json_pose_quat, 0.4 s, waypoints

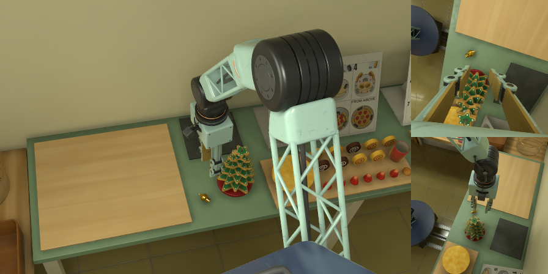R 718 51 140, -2 -7 -100, 99 16 -3, 52. Base. Camera -92 374 1424, 57 -21 -80, -24 -97 8
{"arm": {"position": [0.718, 0.051, 0.140], "rotation": [0.016, 0.648, 0.760, -0.035], "gripper": 0.052}, "base": [0.000, 0.000, 0.000]}

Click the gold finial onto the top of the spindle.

{"arm": {"position": [0.699, 0.064, 0.115], "rotation": [0.017, 0.805, 0.591, -0.038]}}
